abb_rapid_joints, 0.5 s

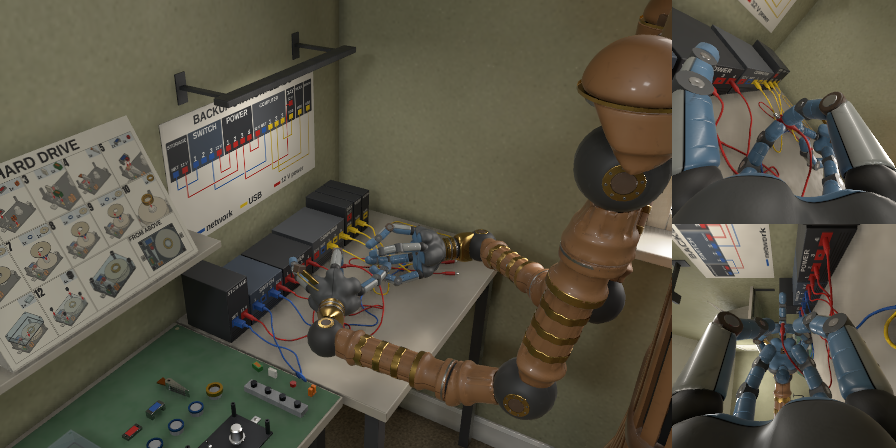R joints 87 -32 -49 102 67 -81 125, 635 -78 133, 75 66 -1, -47 52 -71, 42, tips 0 -31 179, 31 0 179, 0 31 179, -31 0 179. L joints 13 4 -13 84 92 -65 88, 690 0 135, 43 -90 0, 0 0 100, 3, tips 0 11 161, 116 0 178, 0 -11 161, -116 0 177. Torso joints 456. Base. Camera -12 1165 1011, 45 -74 -49, -85 -52 0
T_ROB_R: MoveAbsJ [87.5,-32.3,-48.6,102.4,67.1,-81.3,125.4], vmax, fine, tool0;
T_ROB_R: g_MoveTo 42.4;
T_ROB_R: Set_thumb [0.0,-31.1,178.7];
T_ROB_R: Set_index [31.2,-0.2,179.1];
T_ROB_R: Set_middle [0.1,30.9,178.8];
T_ROB_R: Set_ring [-31.0,-0.2,179.2];
T_ROB_L: MoveAbsJ [13.2,4.3,-12.7,84.0,91.8,-65.0,88.0], vmax, fine, tool0;
T_ROB_L: g_MoveTo 2.7;
T_ROB_L: Set_thumb [0.0,10.8,161.2];
T_ROB_L: Set_index [115.6,0.0,177.5];
T_ROB_L: Set_middle [-0.2,-11.4,160.9];
T_ROB_L: Set_ring [-115.7,-0.4,176.9];
Set_torso [456.3];
Set_base [0.0,0.0,0.0];

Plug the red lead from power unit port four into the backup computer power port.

T_ROB_R: MoveAbsJ [86.1,-34.6,-49.6,103.1,65.0,-78.5,125.0], vmax, fine, tool0;
T_ROB_R: g_MoveTo 28.4;
T_ROB_R: Set_thumb [0.0,-22.6,178.8];
T_ROB_R: Set_index [21.8,-0.2,178.4];
T_ROB_R: Set_middle [0.1,23.0,179.0];
T_ROB_R: Set_ring [-21.6,-0.2,178.4];
T_ROB_L: g_MoveTo 0.0;
T_ROB_L: Set_thumb [0.0,-0.8,151.4];
T_ROB_L: Set_middle [-0.1,7.7,144.6];
T_ROB_L: Set_ring [-116.2,-0.4,176.8];
Set_base [0.1,0.0,0.0];
